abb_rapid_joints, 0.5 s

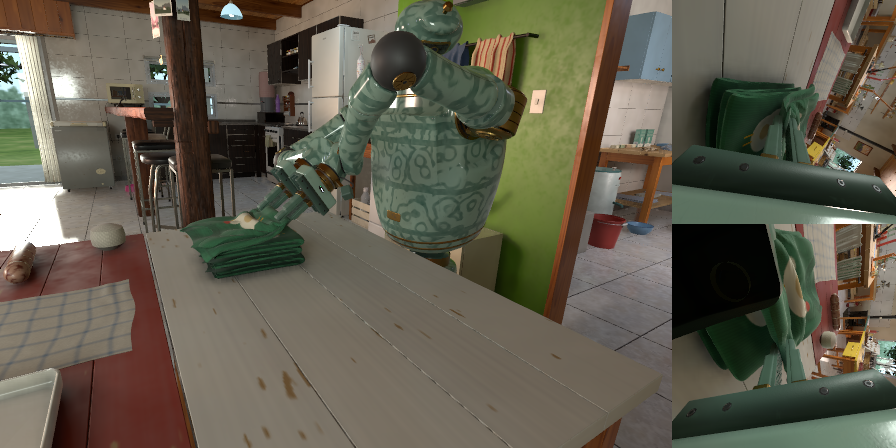R joints 65 25 -77 123 51 -123 33, 516 -64 103, 79 0 -61, 61 -1 79, 8. L joints 119 9 -130 122 64 -93 71, 515 51 105, 79 0 -61, 61 1 79, 7. Torso joints 262. Base. Camera 821 802 338, -49 -82 -29, -86 50 2
T_ROB_R: MoveAbsJ [65.3,24.9,-77.0,123.4,50.7,-123.4,32.6], vmax, fine, tool0;
T_ROB_R: g_MoveTo 7.8;
T_ROB_L: MoveAbsJ [118.9,8.8,-129.8,122.1,64.1,-93.3,70.7], vmax, fine, tool0;
T_ROB_L: g_MoveTo 6.9;
Set_torso [262.5];
Set_base [0.0,0.0,0.0];

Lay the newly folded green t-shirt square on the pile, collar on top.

T_ROB_R: MoveAbsJ [62.3,25.2,-80.5,125.9,44.9,-125.2,35.7], vmax, fine, tool0;
T_ROB_R: g_MoveTo 4.6;
T_ROB_L: MoveAbsJ [113.8,8.3,-129.7,124.7,62.9,-103.5,77.9], vmax, fine, tool0;
T_ROB_L: g_MoveTo 4.1;
Set_torso [261.2];
Set_base [0.2,0.1,0.0];
